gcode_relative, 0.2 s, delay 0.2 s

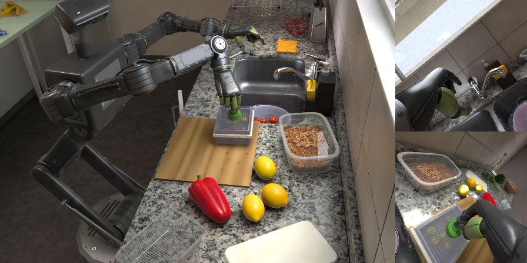R 576 28 112, 2 0 -100, 64 -77 1, 0, tips 14 46 122, 23 46 124, 6 49 123, -10 42 57, -22 42 51. L 556 399 180, 70 4 -71, -71 -3 -71, 36, tips 15 -11 124, 15 -82 125, 6 -43 74, -10 -40 66, -22 -39 59. Base. Camera 969 -1083 859, -36 74 -58, 92 38 -8

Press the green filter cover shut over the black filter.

T1 G91 G1 X0.1 Y-1.2 Z16.5 A0.0 B0.0 C0.0 S56.3
T1 M100 (thumb) -0.6 -25.8 0.5
T1 M100 (index) 0.8 21.3 -1.1
T1 M100 (middle) -0.3 18.4 1.0
T1 M100 (ring) -0.1 -1.0 4.7
T1 M100 (little) -0.4 -0.9 4.1
T2 G91 G1 X1.8 Y0.4 Z-1.1 A0.0 B0.2 C0.0 S36.3
